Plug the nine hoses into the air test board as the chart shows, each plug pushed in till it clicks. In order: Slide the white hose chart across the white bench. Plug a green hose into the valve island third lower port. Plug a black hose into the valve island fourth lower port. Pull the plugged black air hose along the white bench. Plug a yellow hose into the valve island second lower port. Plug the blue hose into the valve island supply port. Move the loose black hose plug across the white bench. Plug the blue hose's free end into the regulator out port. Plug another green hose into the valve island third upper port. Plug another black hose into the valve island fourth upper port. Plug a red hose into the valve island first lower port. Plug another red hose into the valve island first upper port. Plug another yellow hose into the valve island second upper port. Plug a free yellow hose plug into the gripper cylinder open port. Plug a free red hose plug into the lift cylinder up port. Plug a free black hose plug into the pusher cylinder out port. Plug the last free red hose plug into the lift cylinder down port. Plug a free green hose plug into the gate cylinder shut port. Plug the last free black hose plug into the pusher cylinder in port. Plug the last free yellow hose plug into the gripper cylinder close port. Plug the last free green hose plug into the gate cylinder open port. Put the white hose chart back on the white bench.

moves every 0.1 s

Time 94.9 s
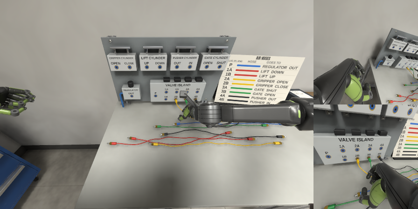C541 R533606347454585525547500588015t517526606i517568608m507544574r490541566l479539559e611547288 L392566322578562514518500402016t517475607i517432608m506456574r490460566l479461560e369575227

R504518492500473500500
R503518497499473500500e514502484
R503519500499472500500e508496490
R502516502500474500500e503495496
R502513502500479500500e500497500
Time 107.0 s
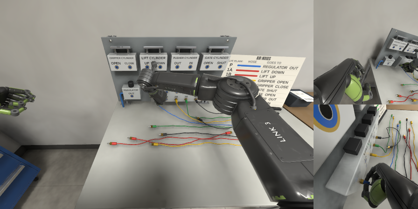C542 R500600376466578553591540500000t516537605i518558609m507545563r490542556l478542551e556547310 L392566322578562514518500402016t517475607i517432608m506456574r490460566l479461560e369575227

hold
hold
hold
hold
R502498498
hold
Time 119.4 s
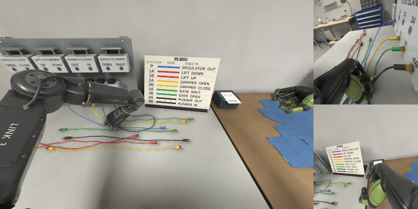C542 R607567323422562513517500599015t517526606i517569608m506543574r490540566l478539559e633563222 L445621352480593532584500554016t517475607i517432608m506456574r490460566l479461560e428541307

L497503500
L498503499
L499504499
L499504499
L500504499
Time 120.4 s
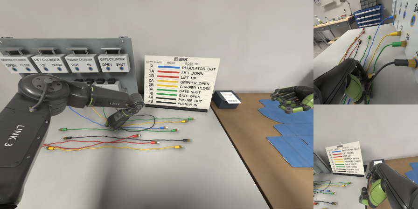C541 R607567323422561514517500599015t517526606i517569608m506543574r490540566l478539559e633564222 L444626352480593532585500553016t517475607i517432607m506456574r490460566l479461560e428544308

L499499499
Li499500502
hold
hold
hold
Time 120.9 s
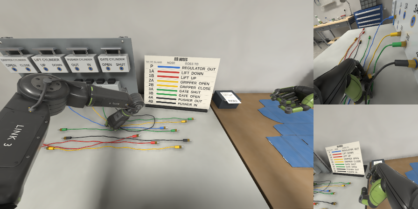C542 R607567324422562513517500599015t517526606i517569608m506543574r490540566l478539559e633563222 L444626352480593532585500553015t517475607i517433608m506456574r490460566l479461560e428544308

hold
hold
Li499499501
L499501499t501495500i501504501
L499502498501498500500i501504500
L499503498501496499500t500496500i500502500
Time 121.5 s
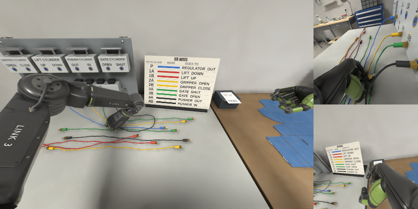C541 R607567324422562514517500599015t517526606i517569608m506543574r490540566l478539559e633563222 L444626352479592532583500555010t518471607i518435607m506456574r490460566l479461560e428544308

L499503499500497499500t500496498i500504498m500500499r500500499l500500499
L500502499t501489495i501511495m500500497r500500497l500500497
Lt502482490i503517491
Lt502483491i503517491m500500497r500500497l501500497
Lt501489495i502512495m500500497r500500497l501499497
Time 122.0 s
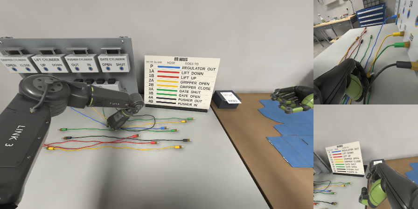C542 R607567324422562513517500599015t517526606i517569608m506543574r490540566l478539559e633563222 L444626351479593531582500557000t518463603i520442604m506456571r490460563l479461556e428545308

Lt501494498i501508498m500500497
Lt501491496i501510496m500500497r500500497l500500498
Lt502483490i503517491m500500497r500500497l500500498
Lt503480488i504519489m500500497l500500498
Lm500500497r500499497l500499498
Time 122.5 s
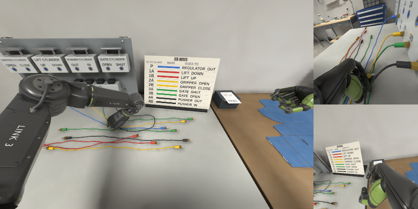C542 R607567324422562514517500599015t517526606i517569608m506543574r490540566l478539559e633563222 L444626352479593531582500557000t518463604i519443606m506456566r491460559l479460553e428545308

Lt503480488m500500497
Li504519488m500499498l500499499
Lm500499498r499499499l500499499
hold
hold
L500499498r500498499
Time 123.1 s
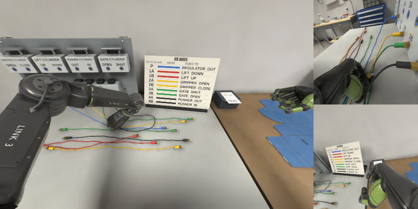C542 R607567324422562514517500599015t517526606i517569608m506543574r490540566l478539559e633563222 L444626352479593531582500557000t518463604i519443606m506455563r490458556l478458551e428545308

L500495497500501499500
L500487492500503499500
L499477487500506500500
L500466480500511500500
L503458477500515500500
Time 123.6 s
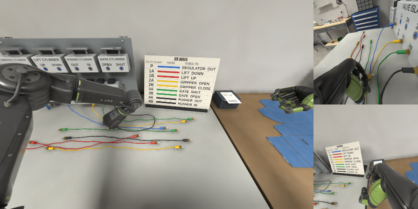C542 R607567323422561513517500599015t517526606i517569608m506543574r490540566l478539559e633563222 L444615345484593534589499545000t518463605i519443606m506455563r490457556l478458551e423536305

L509453484500518500500
L515451495500520500500
L520449507500520500500
L525449515500520500500
L529451518500521500500e514475491
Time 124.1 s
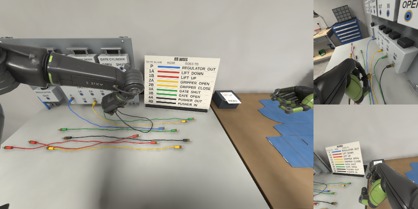C542 R607567324422561513517500599015t517526606i517569608m506543574r490540566l478539559e633563222 L456588347497593537600499509000t518463605i519443606m506455563r490457556l478458551e420520297

L533457517500521500500
L540468512501520500500
L546480508501520500500
L554491504501521500500
L558499501500521500500
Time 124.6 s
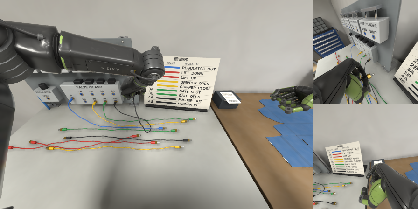C542 R607567324422562513517500599015t517526606i517569608m506543574r490540566l478539559e633563222 L482576352511593535595500470000t518463605i519443606m506455563r490457556l478458551e432514297

L560502500500521500500
L560502500501520499500
L559502500501520499500
L558506500501521499500
L556513499501521499500e527526512
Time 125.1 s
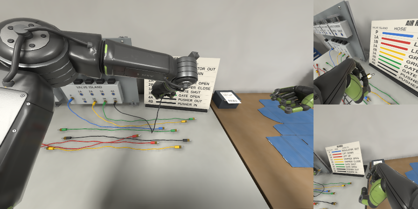C542 R607567324422562514517500599015t517526606i517569608m506543574r490540566l478539559e633563222 L516579352524593529577500436000t518463605i519443606m506455563r490457556l478458551e450517300

L553520497500521499500e522544519
L549529496500520499500e520554519
L547534495501520499500e521559515
L547537494501521499500e523562510
L547538494501520499500e524550502
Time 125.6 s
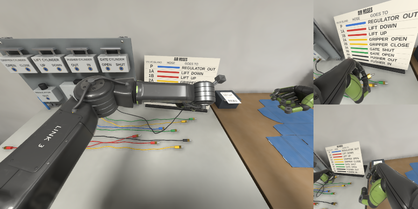C542 R607567323422562514517500599015t517526606i517569608m506543574r490540566l478539559e633563222 L544596349533593516546499411000t518463605i519443606m506455563r490457556l478458551e462546308

L544538495501520499500e524537497
Re500502501 L539536495501521499500e520538495
L530533496501520499500e512533496
L519532498501520499500
L508529500501520499500e493523500
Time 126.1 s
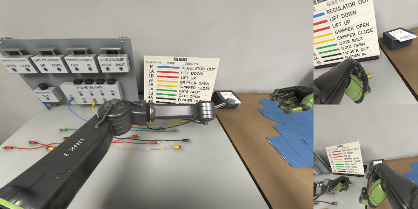C542 R606567324422562513517500599015t517526606i517569608m506543574r490540566l478539559e632564222 L562615346537593503509500400000t518463605i519443606m506455563r490457556l478458551e470563306

L500526501501519499500e488526501
L497522501501517499500e487523500
L498516501500513499500
L499508500500507500500
hold
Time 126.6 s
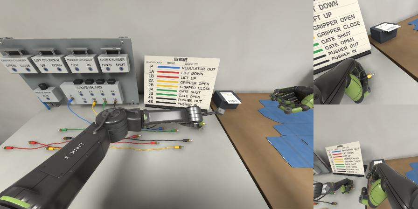C542 R606567323422562513517500599015t517526606i517569608m506543574r490540566l478539559e633564222 L562625346537593495486500401000t518463605i519443606m506455563r490457556l478458551e465572306

hold
hold
hold
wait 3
Lt502484491i503515491
Lt501494498i501506498
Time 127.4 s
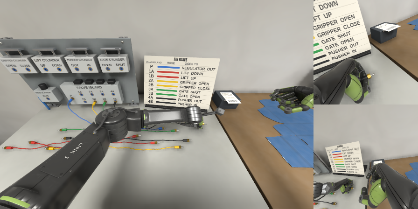C542 R606567323422562513517500599015t517526606i517569608m506543574r490540566l478539559e633564222 L562624346537593495486500401000t517463605i519443606m506455563r490457556l478458551e465572306

Lt500501500i500499500
Lt500504501i499497499
Lt500505501i499496499
Lt500509499i499491500m500501505r500502504l500502504
Lt500508500i499492501m500502507r500501503l500501503
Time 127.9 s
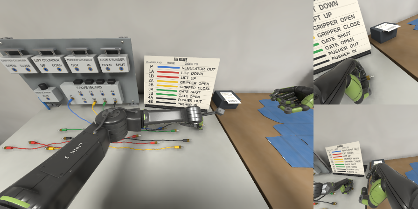C542 R606567323422562513517500599015t517526606i517569608m506543574r490540566l478539559e633564222 L562624346537593495486500401008t517469606i518437606m506456564r490457557l478459552e465572306

Lt500505500i499495501m500501509r500502507l501502506
L499498499m500500506r500501504
L499496498t500500501m500499504r500500504l500500503
L500492496r500500502l500500502
L501485488m500500502r500500502l500500502
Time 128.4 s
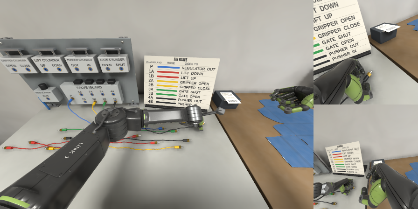C542 R606567323422562513517500599015t517526606i517569608m506543574r490540566l478539559e633564222 L562623346537593495486500401015t517474606i517432607m506456573r490459564l478460558e465571307

L501479479500499499500
L494477473500498499500r500501501
L485478472500498499500r500501501
L471482479500498499500
L457486489500497499500r500500501
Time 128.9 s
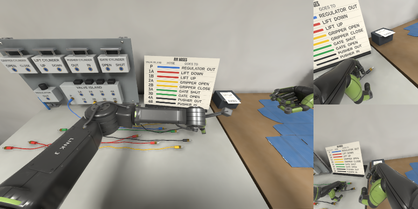C541 R606567324422561514517500599015t517526606i517569608m506543574r490540566l478539559e632564222 L556612334539592496489501401015t517474607i517432607m506457574r490460566l479461559e456566309

L445491499499497500500
L439493504499498500500
L438494506499498499500
L439494506500497499500
L441497506500497499500
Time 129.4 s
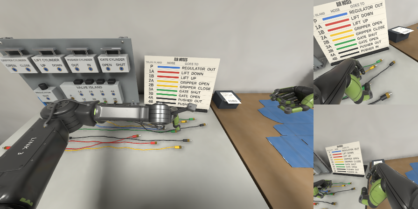C542 R607567323422562513517500599015t517526606i517569608m506543574r490540566l478539559e633564222 L525609336541591498495500400015t517474607i517432607m506457574r490460566l479461559e426564308

L447501505500498499500
L461509504499498499500
L474516503499497500500
L487521501500498500500
L495521499500498499500
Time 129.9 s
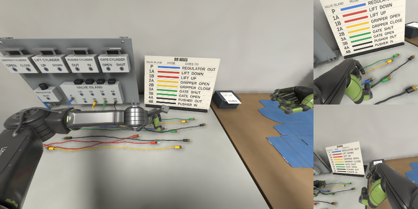C542 R607567324422561514517500599015t517526606i517569608m506543574r490540566l478539559e633564222 L507615338542591500499500400015t517474607i517432607m506457574r490460566l479461559e410568302

L498513499
hold
hold
hold
hold
L499501501
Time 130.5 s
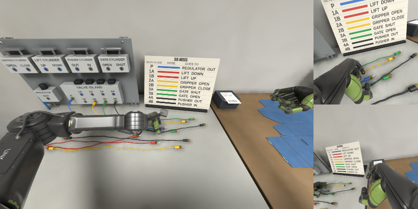C542 R607567324422562513517500599015t517526606i517569608m506543574r490540566l478539559e633564222 L507618339543590500501500400015t517474607i517432607m506457574r490460566l479461559e410570301

L499502502501499501500
L499503502
L500503502500499500500
L500503502500498500500
L499503502
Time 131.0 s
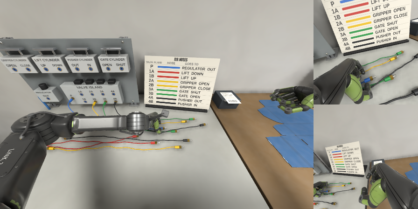C542 R607567324422562513517500599015t517526606i517569608m506543574r490540566l478539559e633564222 L507621340542591502503500400015t517474607i517432607m506457574r490460566l479461559e411571302

L499503502500499500500
L499503502500499500500
L499503501
L499504499
L499504499
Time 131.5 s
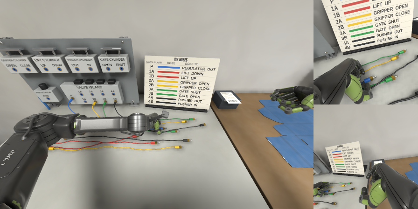C542 R607567324422562513517500599015t517526606i517569608m506543574r490540566l478539559e633564222 L507623341542591502504500400015t517474607i517432607m506457574r490460566l479461559e411572302

L499504499
L499504499
L499504499
L499504499
L499504499
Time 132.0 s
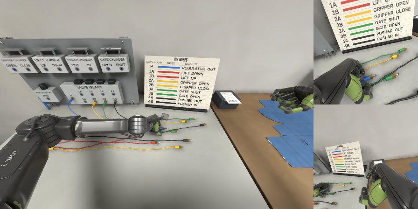C542 R607567324422562514517500599015t517526606i517569608m506543574r490540566l478539559e633564222 L507626341542591502504500400015t517474606i517432607m506457574r490460566l479461559e411574301

L499504499
L499505500
L499499500
hold
hold
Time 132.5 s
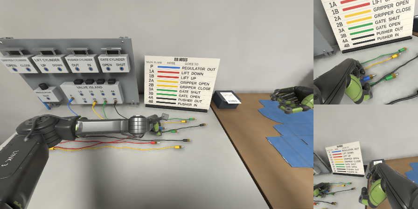C542 R607567324422562514517500599015t517526606i517569608m506543574r490540566l478539559e633564222 L507626341542591502504500400015t517474606i517432607m506457574r490460566l479461559e412574301

hold
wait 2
L499501499500499499500t500495500i500505500
L499502499
L499502500
Lt500501500i500501500
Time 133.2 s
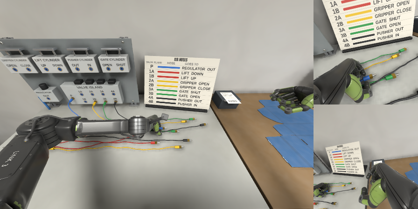C541 R607567324422562514517500599015t517526606i517569608m506543574r490540566l478539559e633564223 L507626341543590502505500400009t518471606i518436608m506457574r490460566l479461559e412575301

Lt500496499i501505498m500500498r500500499l500500499
Lt500498500i500501500m500499500r499500500l501500500
Lt500495499i501506498m500500499r500500499l500500499
Lt499500501i500499501m500500501r500500501l500500501
Li500498501
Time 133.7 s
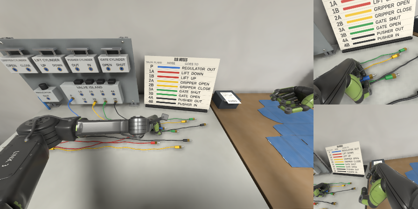C541 R607567324422562514517500599015t517526606i517569608m506543574r490540566l478539559e633564222 L507626341542591502505500400005t518468605i518440607m506457574r490460566l478461559e411575301

hold
Lt499501502i500500501
Lt499496501i500505500
hold
Li500505500
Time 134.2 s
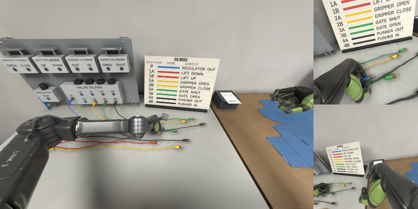C541 R607567324422562514517500599015t517526606i517569608m506543574r490540566l478539559e633564223 L507626341543590502505500400002t518466606i518441608m506457574r490460567l478461560e412575301

Lt499497500i500505500
L498502500500499500500t499502500i500501500
Lt500492495i502509494m500500498r500500498l501500498
Lt502482490i504517488m500500497r500500497
Lt502477487i505521485m500500497l501500497
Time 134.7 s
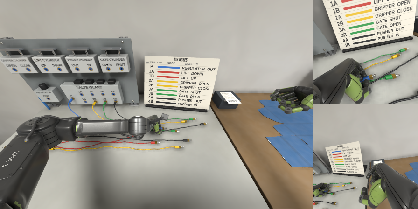C541 R607567324422561514517500599015t517526606i517569608m506543574r490540566l478539559e633564222 L507626341543590502506500400000t519465605i519444607m507457572r490460564l479461558e411575301

Lm500500497r500500497
L499501500t502477486m500500497r500500497l501500497
Lt502477485i505521484m500500497r500500497
Lm500500497r500500497l500500498
Lm500500497r500500497l500500498
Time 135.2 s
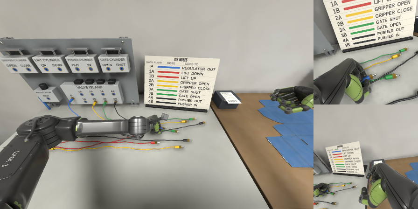C541 R607567324422562514517500599015t517526606i517569608m506543574r490540566l478539559e633564222 L507626341543590502506500400000t519465606i519444608m507457567r490460560l479461554e411575301

hold
L499500500i505522484m500500497r500499497l500499498
L498498501
L496491501500499500500
L492481501501498500500t502478486i505521485m500499498r499499499l500499499
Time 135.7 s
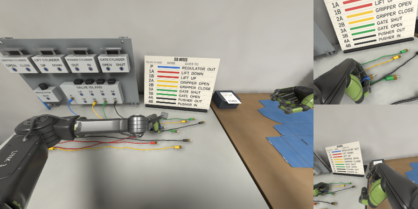C542 R607567324422562513517500599015t517526606i517569608m506543574r490540566l478539559e633564222 L505624341542591503507500400000t519465607i519444609m507456564r490459557l479460552e411574301

L488469499501496500500t501482489i504517488r499499498l500499498
L483459496500493499500t501486492i503514491m500499498
L476454491500491499500i503513492m500499499r500499499l500499499
L471452485500490499500t501484491i504515490r500498500
L468453479500490499500t501482489i504517488
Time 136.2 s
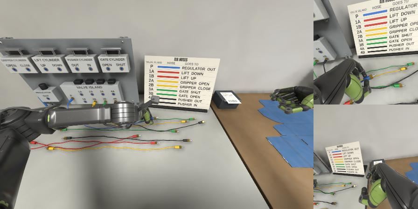C542 R607567323422561513517500599015t517526606i517569608m506543574r490540566l478539559e633564222 L494601338543590510522500402000t519465607i518444609m507455562r490457556l478458550e403563298

L465455475500490500500t501480487i504519486m500500501
L463456474500490500500t502478485i505521484
L462458475500490499500t502476483i505523482
L458462480500489499500
L453467487499489500500
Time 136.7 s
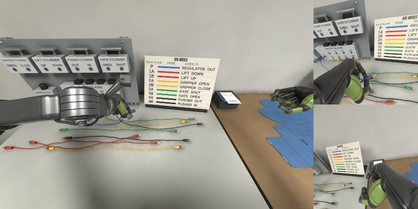C541 R607567324422561514517500599015t517526606i517569608m506543574r490540566l478539559e633564222 L472579327541589519541501409000t519465607i519444609m507455563r490457556l478458550e389551288

L448471495499490500500
L444476500500490499500e469493456
L442478503500489499500t502478485i505521484
L441479504500489500500t501482489i503518488m500500499r500499499
L442479505501490500500t501486492i503514491m500499498
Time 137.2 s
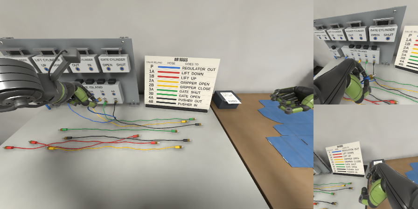C541 R607567324422561514517500599015t517526606i517569608m506543574r490540566l478539559e633564222 L442566328538589527558500419000t519465607i519444609m507455562r490456555l478458550e374549265

L442479505501490499500t500488493i502512492m500500499
L442479505500489499500i502512492
L442479505500489500500m500501501r500501500
L442481506501489500500t501486492i499513491m500500501
L441485506501489500500t501487493i499512492
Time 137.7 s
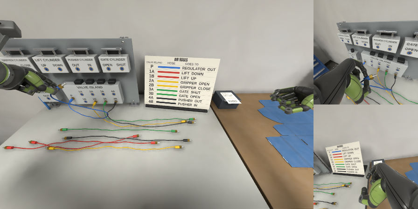C541 R607567324422561514517500599015t517526606i517569608m506543574r490540566l478539559e633564223 L410556332533588535573500432000t518465607i521444609m507455562r490457555l478458550e368551249

L441490507501489500500
L440495508501489500500
L440499509501489500500t502486493i501514491
L440501509501489500500t502484491i501516489
L440503509501489500500t503482489i503517487
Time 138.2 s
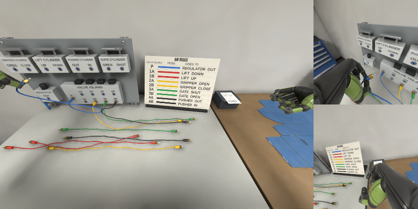C541 R607567324422562514517500599015t517526606i517569608m506543574r490540566l478539559e634564223 L377554338526587542585500448001t518465607i518444609m507455562r490457555l478458550e367553242

L440503510501489500500t503479487i505519486
L444507510501489500500t503477485i505521484
L452515511501489500500t503475483i505522482
L463528512502489500500
L474541514502489500500
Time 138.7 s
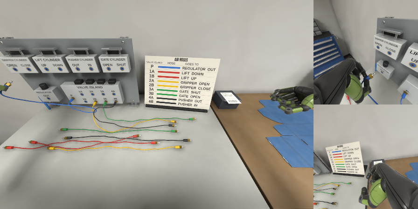C541 R607567324422562514517500599015t517526606i517569608m506543574r490540566l478539559e634564222 L351564344518586548594499466000t519464607i519444609m507455562r490457555l478458550e367554242

L483549515501489500500t503476483
L488554516501489500500
Re501500500 L491552517501489500500e502503511
L494546518501489500500
L496536520501489501500
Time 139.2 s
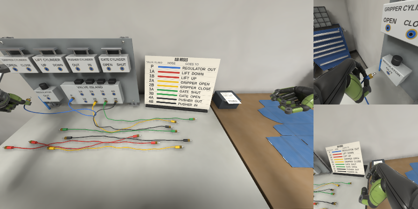C541 R607567324422562514517500599015t517526606i517569608m506543574r490540566l478539559e634564222 L345591353508585551599500486000t519464607i519444609m507455562r490457555l478458550e368557247

L499530522501489500500
L500522521501490500500
L501517518501492500500
L501510512500494500500t502481488i504519486
L500503505t501485491i503516489m500500499r500499499
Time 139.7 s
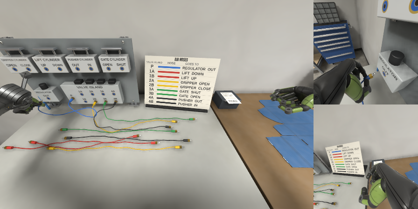C542 R607567324422562514517500599015t517526606i517569608m506543574r490540566l478539559e634564222 L345601363500585553600500501000t519464607i519444609m507455562r490457555l478458550e371560260

L500500500t501489494i502512492
hold
Lr499500500
hold
hold
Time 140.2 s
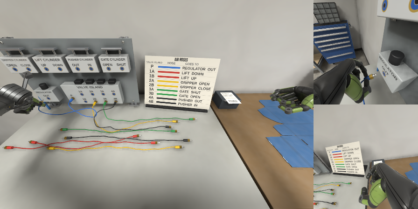C541 R607567324422562514517500599015t517526606i517569608m506543574r490540566l478539559e634564222 L345601363500585553600500501000t519464607i522444609m507455561r489456555l478458550e372560261

hold
hold
L500501503i500513491m500500501r500500501
L500504506
L501507508
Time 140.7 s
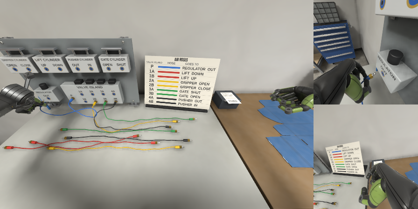C541 R607567324422562514517500599015t517526606i517569608m506543574r490540566l478539559e634564222 L345603365500585553600500501000t519465607i518444609m507455562r489457556l478458550e372560262

L501507509t502488494i503512492
L501503509
L500500508
L500498507
L500498506
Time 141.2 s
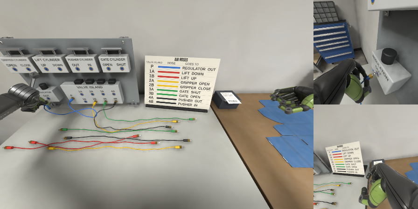C542 R607567324422562514517500599015t517526606i517569608m506543574r490540566l478539559e634564222 L345605369500585553600500501000t519465607i518444609m507455562r489456556l478458550e375561267

L500498505
L500496503
L502492502t502486492i503514491
L503489502t503483490i504516489
L503491503t503481488i504518486
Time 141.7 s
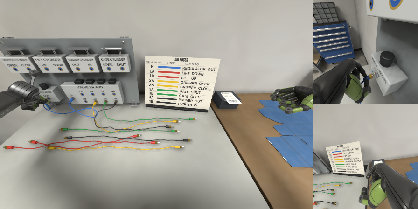C541 R607567324422562514517500599015t517526606i517569608m506543574r490540566l478539559e634564223 L345602370499585553600500501000t519465607i518444609m507455562r489456556l478458550e375561268

L502494504t503479487i505520485
Lt503477485i505522483
L502498503501501500500t504476484i506522482
hold
hold
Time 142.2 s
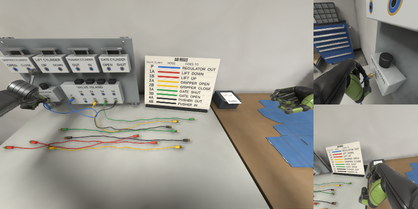C541 R607567324422562514517500599015t517526606i517569608m506543574r490540566l478539559e634564223 L345601370499585553600500501000t519464607i518444609m507455562r489456556l478458550e375560268

hold
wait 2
L502499506
L504499509
L505498511
L506498513
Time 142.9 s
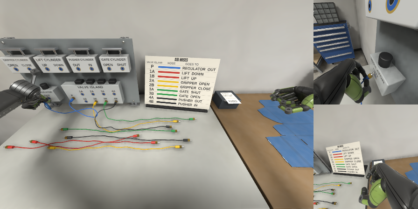C541 R607567324422562514517500599015t517526606i517569608m506543574r490540566l478539559e634564223 L346602372499585553600500502000t518464607i518444609m507455562r489456556l478458550e376561270

L506497515t502476483
L507496517
hold
L507497511
hold
